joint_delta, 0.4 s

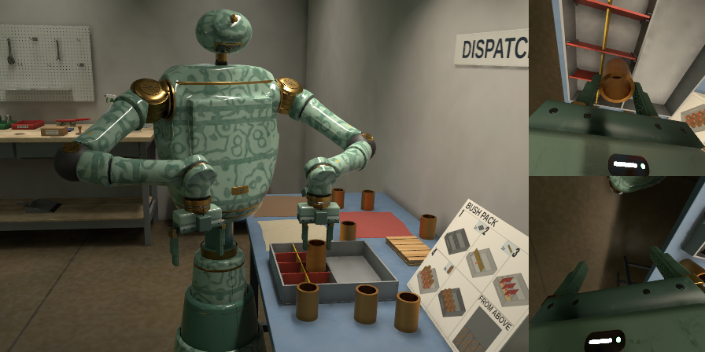R joints 53 55 -72 120 97 -106 96, 352 -238 156, 0 0 -100, 0 100 0, 110. L joints 59 30 -82 103 94 -105 77, 389 110 122, 0 0 -100, 46 89 0, 56. Torso joints 480. Base. Camera 1352 -695 634, -81 53 -24, 54 84 1

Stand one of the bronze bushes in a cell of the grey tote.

R500500500501499500500500 L490497499490485510490490 B500500500
